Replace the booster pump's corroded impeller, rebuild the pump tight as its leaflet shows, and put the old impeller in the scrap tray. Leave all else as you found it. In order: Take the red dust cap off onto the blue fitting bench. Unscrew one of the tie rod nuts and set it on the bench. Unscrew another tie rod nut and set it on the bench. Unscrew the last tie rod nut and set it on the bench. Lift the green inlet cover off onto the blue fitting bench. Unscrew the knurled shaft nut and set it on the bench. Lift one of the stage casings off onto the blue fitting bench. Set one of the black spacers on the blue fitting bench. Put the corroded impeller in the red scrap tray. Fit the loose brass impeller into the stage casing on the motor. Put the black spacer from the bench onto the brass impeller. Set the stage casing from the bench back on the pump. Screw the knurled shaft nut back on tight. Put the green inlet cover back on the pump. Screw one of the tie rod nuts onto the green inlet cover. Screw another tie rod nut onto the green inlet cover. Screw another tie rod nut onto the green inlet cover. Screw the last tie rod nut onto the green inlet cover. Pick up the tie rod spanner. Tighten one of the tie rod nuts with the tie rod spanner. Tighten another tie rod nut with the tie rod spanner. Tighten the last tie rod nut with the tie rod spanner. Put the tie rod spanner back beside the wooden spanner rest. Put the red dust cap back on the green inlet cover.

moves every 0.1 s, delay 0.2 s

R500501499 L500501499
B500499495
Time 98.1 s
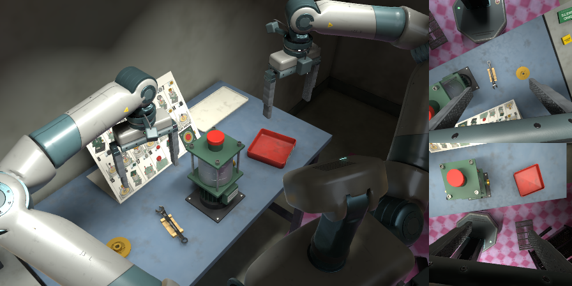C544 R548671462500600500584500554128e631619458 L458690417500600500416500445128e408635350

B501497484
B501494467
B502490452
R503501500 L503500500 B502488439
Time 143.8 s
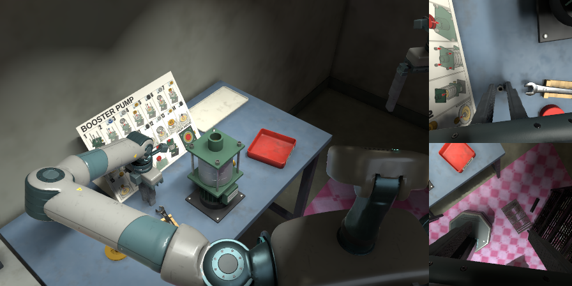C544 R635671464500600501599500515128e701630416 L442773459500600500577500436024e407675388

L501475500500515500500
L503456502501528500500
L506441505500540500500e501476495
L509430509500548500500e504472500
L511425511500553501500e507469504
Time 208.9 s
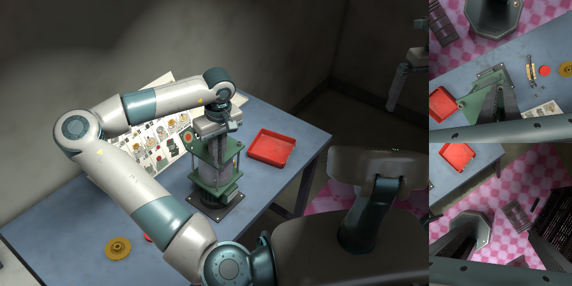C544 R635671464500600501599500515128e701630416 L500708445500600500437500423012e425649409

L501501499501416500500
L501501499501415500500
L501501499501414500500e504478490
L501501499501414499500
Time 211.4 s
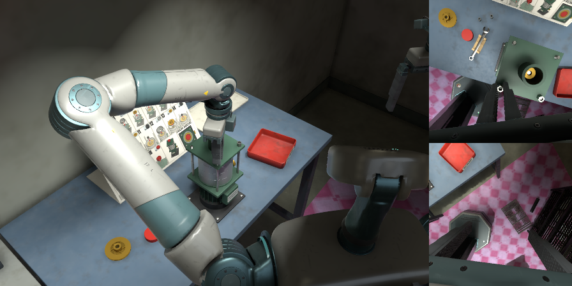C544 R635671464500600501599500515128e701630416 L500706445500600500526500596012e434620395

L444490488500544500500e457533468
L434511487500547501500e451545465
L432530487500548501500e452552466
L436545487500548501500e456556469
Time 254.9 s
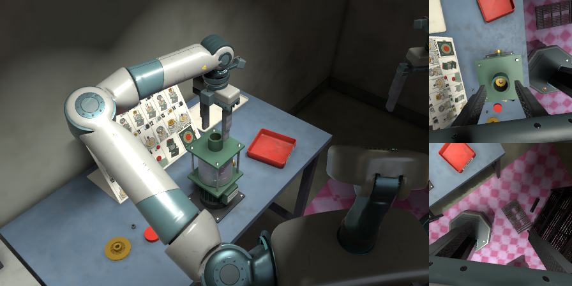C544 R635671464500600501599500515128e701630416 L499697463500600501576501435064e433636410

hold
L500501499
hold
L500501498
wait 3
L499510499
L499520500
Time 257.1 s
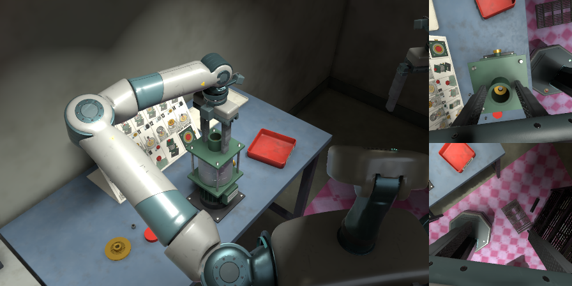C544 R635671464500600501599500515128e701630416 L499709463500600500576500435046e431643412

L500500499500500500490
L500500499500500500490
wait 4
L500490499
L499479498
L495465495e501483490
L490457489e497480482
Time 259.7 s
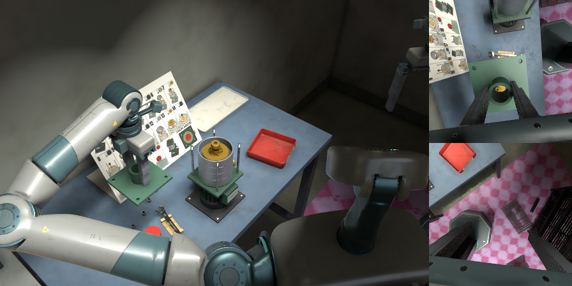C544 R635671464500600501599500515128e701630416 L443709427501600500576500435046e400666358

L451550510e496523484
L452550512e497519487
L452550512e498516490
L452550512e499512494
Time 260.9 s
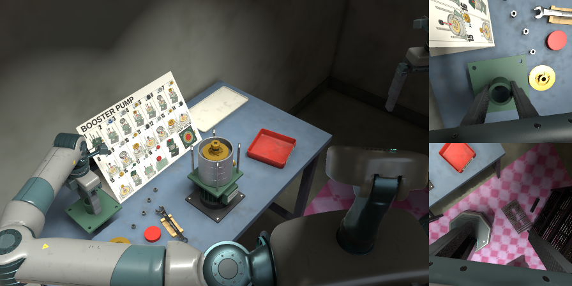C544 R635671464500600501599500515128e701630416 L400757437501600500576500435046e398680353

L494531502
hold
L500504500
hold
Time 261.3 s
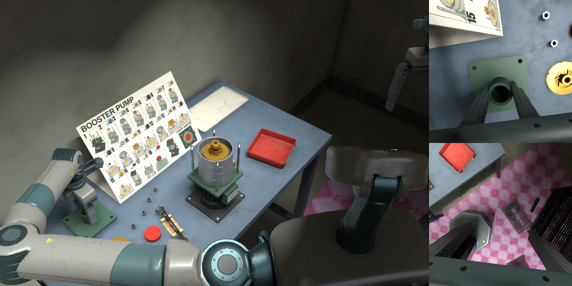C544 R635671464500600501599500515128e701630416 L396769438500600500576500435046e398682355

hold
hold
L501503499500500500518
hold
hold
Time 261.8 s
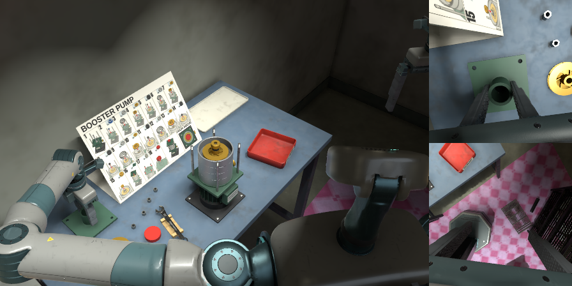C544 R635671464500600501599500515128e701630416 L396769438500600500576500435047e398682356

L500502499
hold
hold
hold
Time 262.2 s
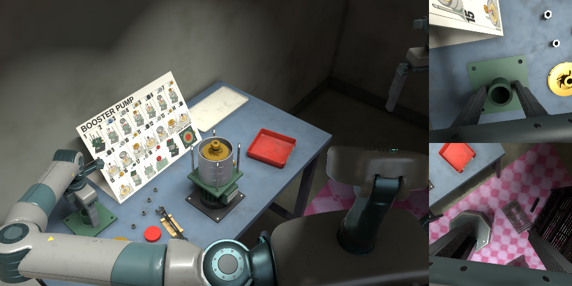C544 R635671464500600501599500515128e701630416 L396770438500600500576500435064e398682356

L500489499
L500479499
L501468499501502500500
L503463499501507500500
L512455502500519500500e501488497
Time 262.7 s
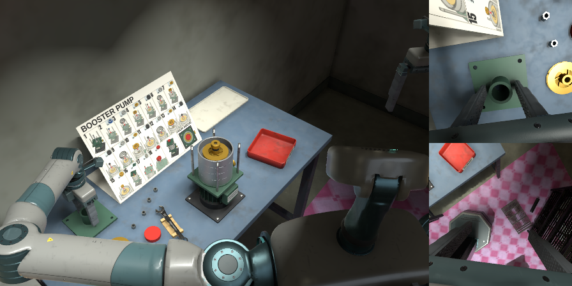C544 R635671464500600501599500515128e701630416 L396765438500600500576500435064e398682355

L523448504500531500500
L539444508500540501500
L552444511500545501497
L561446513499547501500
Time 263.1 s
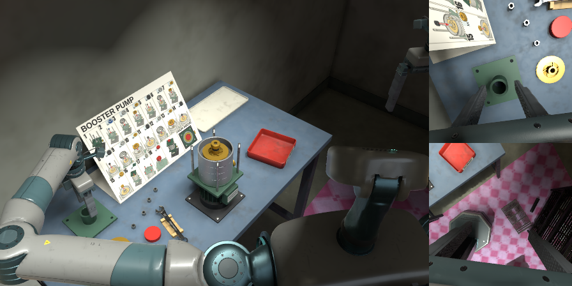C544 R635671464500600501599500515128e701630416 L401751440500600501558501418064e398678354

L565447514499548500497
L566447514499548500500
L567447513499548500495
L567447513500548500500e512468537
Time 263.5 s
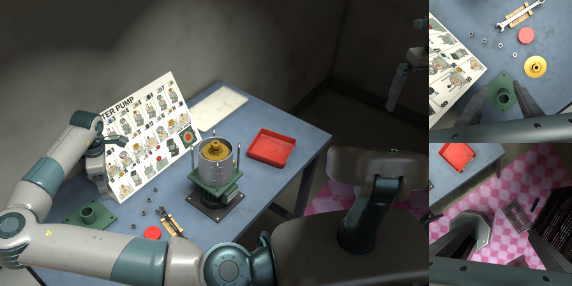C544 R635671464500600501599500515128e701630416 L422732445499600501506501400053e399673361

L568447513499548500496e514466539
L567447514500548500500e518462541
L568448514499548500496
L568450514499548499500
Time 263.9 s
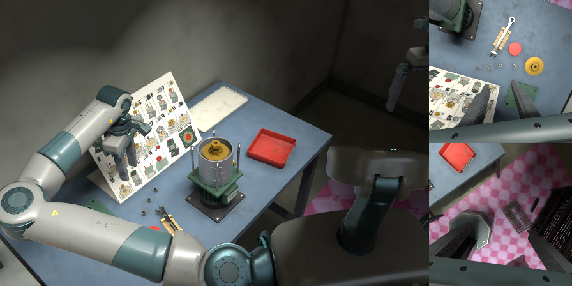C544 R635671464500600501599500515128e701630416 L439718449499600501462501407049e403663373

L570451514499548499496
L573456515500548499500e531465548
L576463515500548500500e535467550
L579472516500548500500e539470552
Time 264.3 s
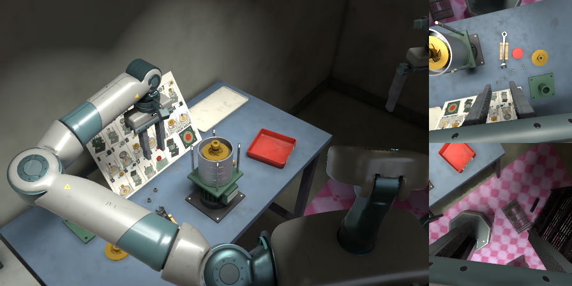C544 R635671464500600501599500515128e701630416 L460703453500600500422500437041e411652386

L581482517500548500500e542476554
L581494517500548500500e544483555
L576505516500547500500e542491552
L559518512500544499500e531503542
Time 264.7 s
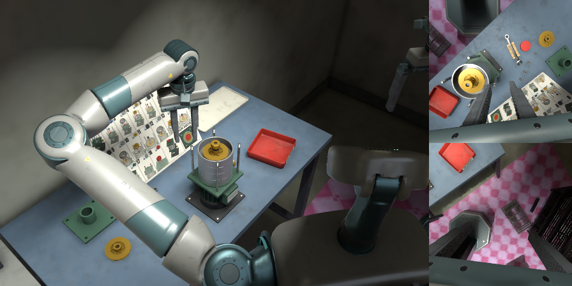C544 R635671464500600501599500515128e701630416 L484696459499600500402499482041e423644402

L538528507500539499500
L519525503500528499500
L508517501
hold
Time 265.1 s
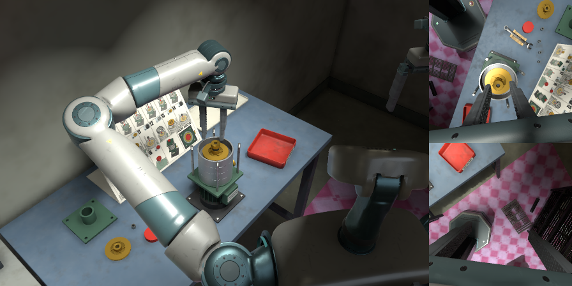C544 R635671464500600501599500515128e701630416 L498702462500600500403500525041e430646413

hold
hold
hold
L499508500
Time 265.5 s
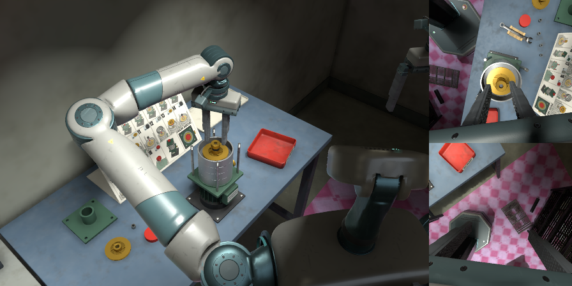C544 R635671464500600501599500515128e701630416 L499704463500600500405500531041e430647414

L498514500
L499517500
L499515500
L500510499
L500506499500500500460
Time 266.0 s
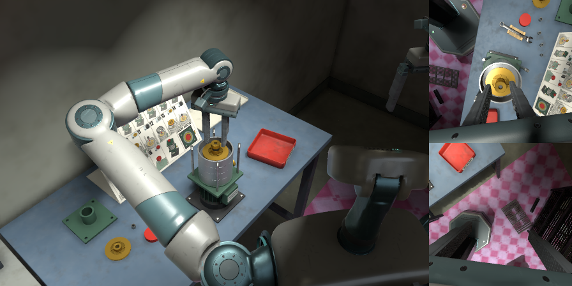C544 R635671464500600501599500515128e701630416 L499708463500600500405500530041e430649415

hold
hold
hold
L499502499500496500500
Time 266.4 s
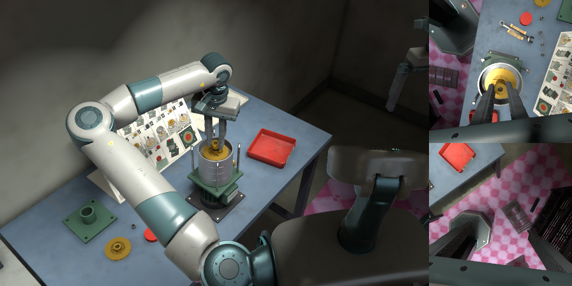C544 R635671464500600501599500515128e701630416 L499709463500600500405500530025e430650415

L500502499500476500500e501494498
L500502499500452500500
L500502499500432500500e503483494
L500502499500421500500
L499502499500417500500
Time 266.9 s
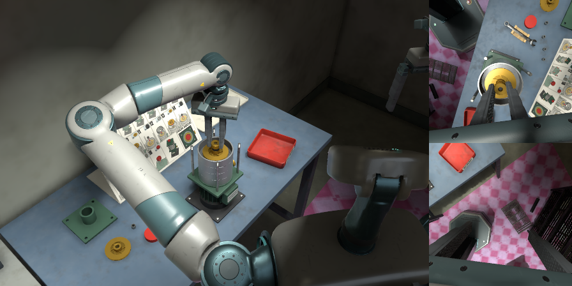C544 R635671464500600501599500515128e701630416 L499709463500600500400500505025e430648414

L499502499500416500500e504481493
L499502499500416499500
L499502499500415499500e505479492
L499502499500415499500
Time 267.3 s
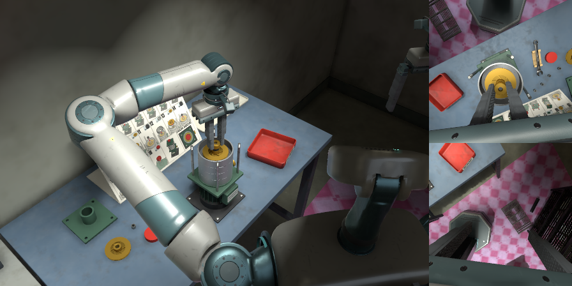C544 R635671464500600501599500515128e701630416 L499709463500600500430500429025e431642412

L500502499500415499500e507478492
L500502499500415500500
L500502499500415500500
L500502499501416500500e510477491
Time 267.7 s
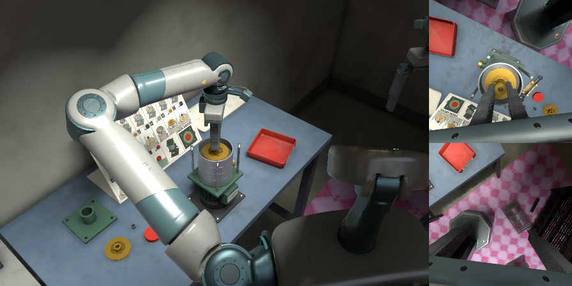C544 R635671464500600501599500515128e701630416 L499709463500600500521500402025e433635410

L499502499501416500500
L499502499501416500500e512474490
L499502499501415500500
L500502499501415500500e515472490
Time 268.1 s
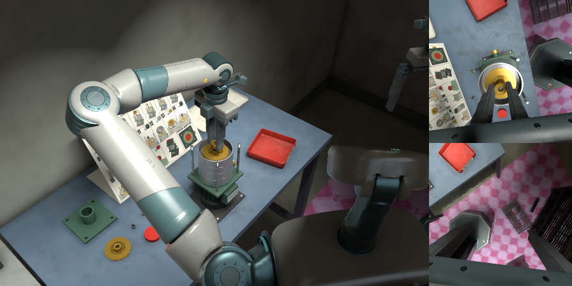C544 R635671464500600501599500515128e701630416 L499709463500600500583500444025e436629407

L500502499501415500500
L500502499501416499500e520470489
L500502499501416499500
L500502499500416499500
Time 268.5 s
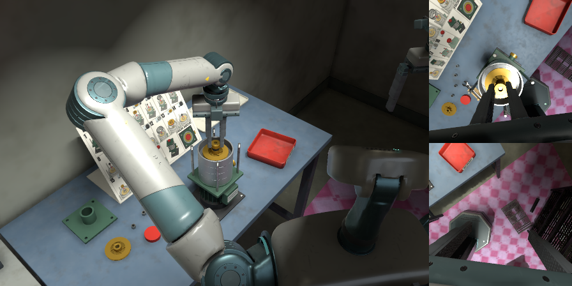C544 R635671464500600501599500515128e701630416 L499708463500600500596500528025e441621405

L500502499500416500500
L500502499500415500500e531467489
L500502499500418500500
L500502499500433500500e523478493
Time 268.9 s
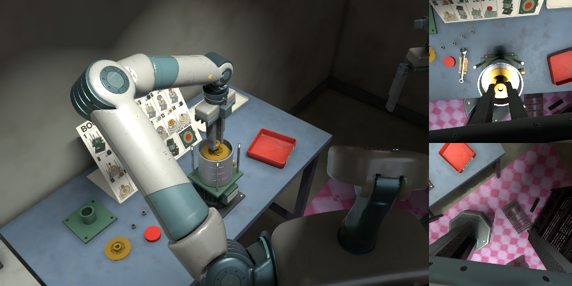C544 R635671464500600501599500515128e701630416 L499708463500600500530500595025e448612402

L500502499500452500500e510491497
L500502499500472500500
hold
hold
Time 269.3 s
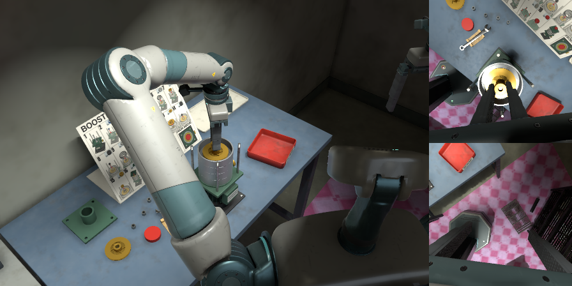C544 R635671464500600501599500515128e701630416 L499708463500600500471500596025e454607400

hold
hold
hold
L500502499500501500510
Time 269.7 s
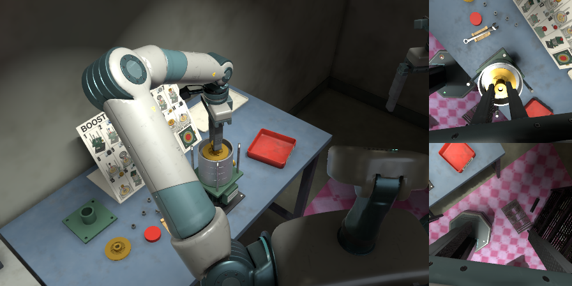C544 R635671464500600501599500515128e701630416 L499708463500600500466500594025e454607400

hold
hold
hold
L500500499501505500500e493505501
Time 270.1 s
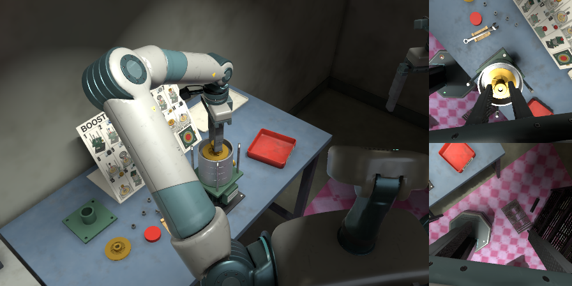C544 R635671464500600501599500515128e701630416 L499709463500600500466500594035e454607400

L500500499500525500500e471528509
L500501499500549500500e460541513
L499501499500569500500
L498501500501580500500
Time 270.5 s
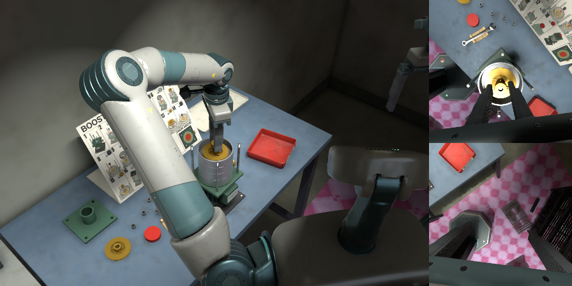C544 R635671464500600501599500515128e701630416 L499709463500600500494500600035e448612402

L499500499501584500500
L500500499501586500500e480530510
L499500499500586501500
L499501499500586501500
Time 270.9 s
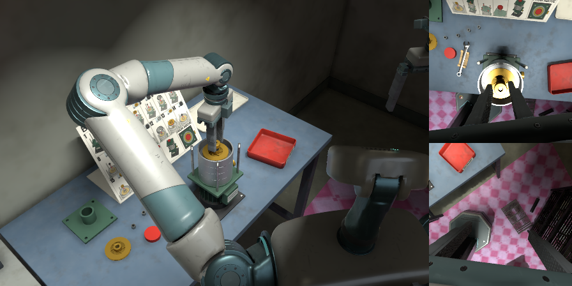C544 R635671464500600501599500515128e701630416 L499709463500600501564500577035e439624405

L500501499500586501500e488525509
L500501499500586500500
L500501499500586500500
L500501499500586500500e491523508
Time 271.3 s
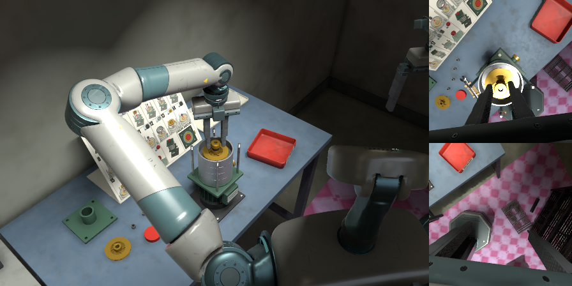C544 R635671464500600501599500515128e701630416 L499709463500600500600500499035e435631408

L499501499500586500500
L499501499500586501500e494519508
L500500499500585501500
L500501499500584501500
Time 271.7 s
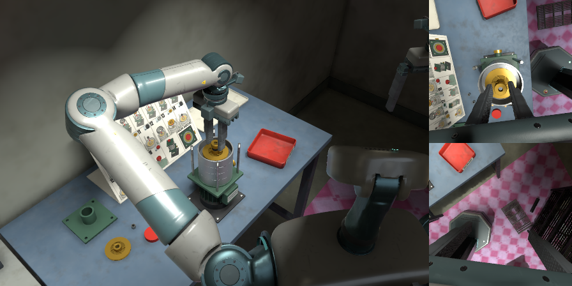C544 R635671464500600501599500515128e701630416 L499709463500600500562500421035e432639411

L500501499500581500500e496518507
L500501499500577500500e497513504
L500500499500576500500e499508503
L500500499500577501500
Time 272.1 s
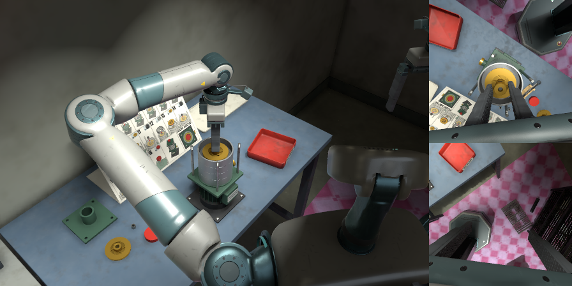C544 R635671464500600501599500515128e701630416 L499709463500600501472501404035e430644413

L500501499500580501500e498513505
L500501499500581501500
L500501499500582501500e498515506
L500500499500582501500
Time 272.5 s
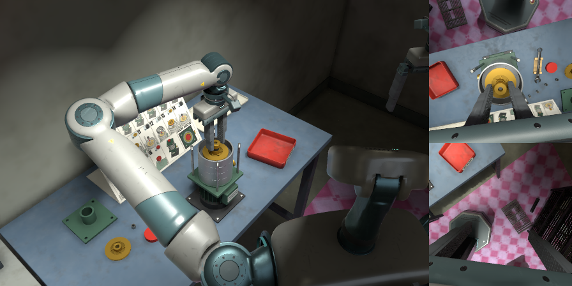C544 R635671464500600501599500515128e701630416 L499709463500600501411500455035e430648414

L500501499500577500500
L499501499500561500500
L499501499500543500465e500507503
hold
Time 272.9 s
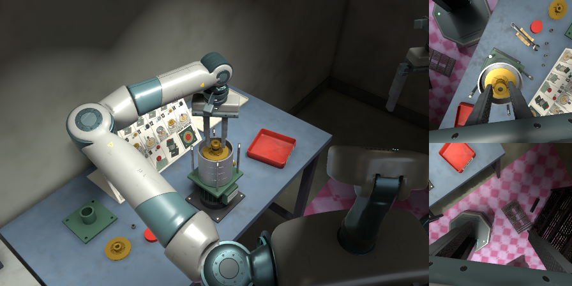C544 R635671464500600501599500515128e701630416 L499709463500600500403500523035e429653416

hold
hold
L499500499500494501500
L499500499500472500500
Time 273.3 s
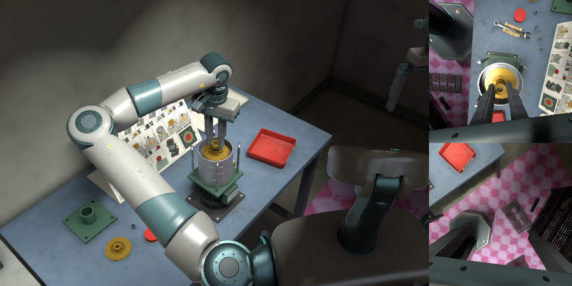C544 R635671464500600501599500515128e701630416 L499709463501600500410500543025e429653416

L499500499500449500500
L499500499500431500500e502485495
L499500499500422500500
L500500499500419500500
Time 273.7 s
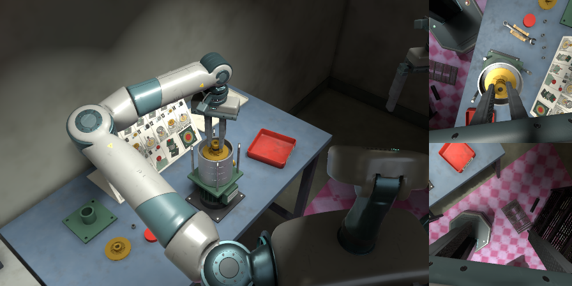C544 R635671464500600501599500515128e701630416 L499709463500600500400500506025e429652415

L500500499500417500500e504481494
L500500499500417500500
L500500499500417499500e505479493
L500500499500418499500
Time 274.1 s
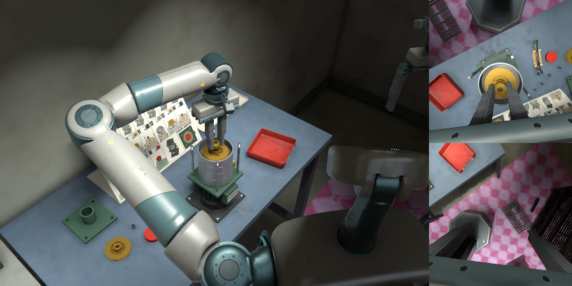C544 R635671464500600501599500515128e701630416 L499709463500600500437500422025e430646414

L500500499500418499500
L500500499500417499500e505480492
L500500499500415499500
L500500499500414499500
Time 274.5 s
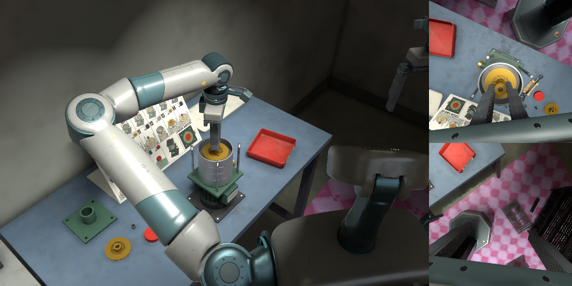C544 R635671464500600501599500515128e701630416 L499709463500600500518500402025e432641412

L500500499500414499500e507477491
L500500499501414499500
L500500499501414499500
L500500499501413499500e511475491
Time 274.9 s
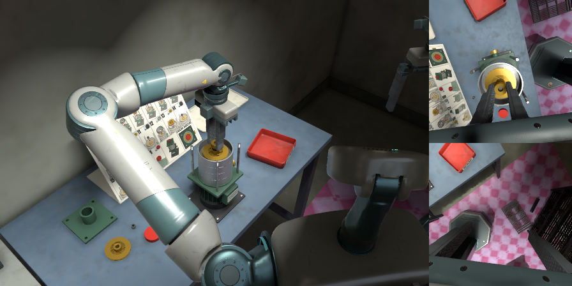C544 R635671464500600501599500515128e701630416 L499709463500600500582500443025e434634409

L500500499501413499500
L500500499500413499500
L500500499500414499500e516473490
L500500499500414499500
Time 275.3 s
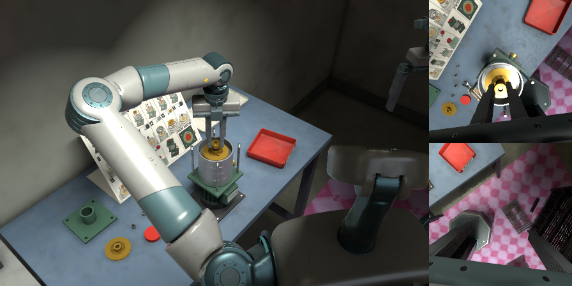C544 R635671464500600501599500515128e701630416 L499709463500600500592500539025e437627407

L500500499501414500500
L500500499501413500500e522469489
L499500499500414500500
L499500499501427500500
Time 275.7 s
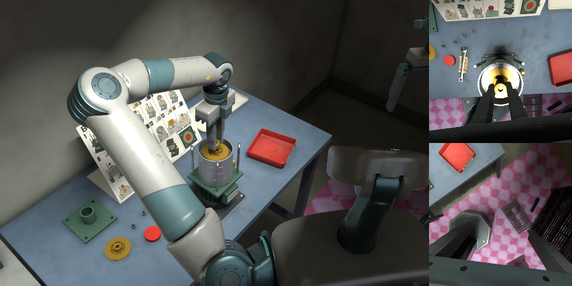C544 R635671464500600501599500515128e701630416 L499708463500600500527500596025e443618404

L499500499501445500500e510488495
L499500499500466500500
hold
hold
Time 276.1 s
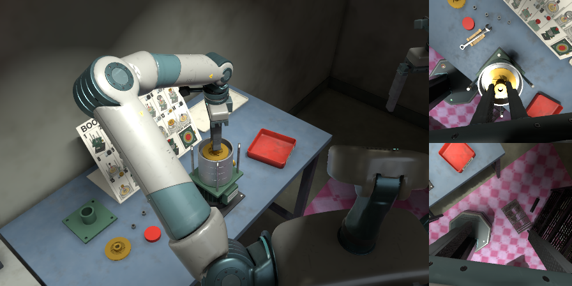C544 R635671464500600501599500515128e701630416 L499708463500600500470500595025e447613402

hold
hold
hold
L499500499501500500510
